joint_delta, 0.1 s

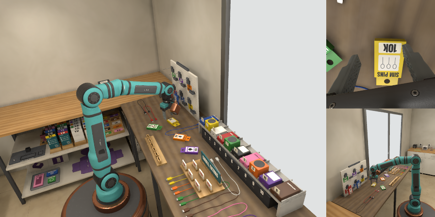R joints -17 0 111 3 69 82, 609 173 857, -1 4 -100, 92 40 1, 66. Camera 97 -1264 1759, 28 83 -48, 92 -37 -11

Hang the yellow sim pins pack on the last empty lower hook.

R592504505666516466500
